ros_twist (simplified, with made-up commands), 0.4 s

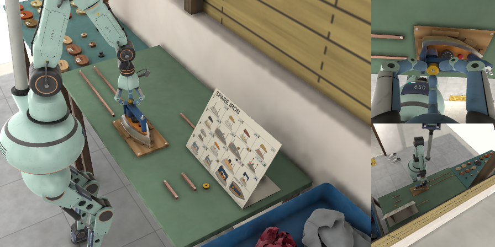R 280 -74 130, 0 0 -100, -45 -89 0, 28, tips 0 -22 132, 19 11 133, -19 10 133. Base. Camera -293 -1497 1246, 40 67 -63, 86 -51 0

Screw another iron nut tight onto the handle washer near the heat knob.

twist: {linear: {x: 0.000, y: -0.001, z: 0.000}, angular: {x: 0.00, y: 0.00, z: 2.08}}
gripper: {position: 0.028}
thumb: {thumb_x: 0.000, thumb_y: 0.000, thumb_z: 0.000}
index: {index_x: 0.000, index_y: 0.000, index_z: 0.000}
middle: {middle_x: 0.000, middle_y: 0.000, middle_z: 0.000}
cmd_vel: {linear: {x: 0.000, y: 0.000}, angular: {z: 0.000}}
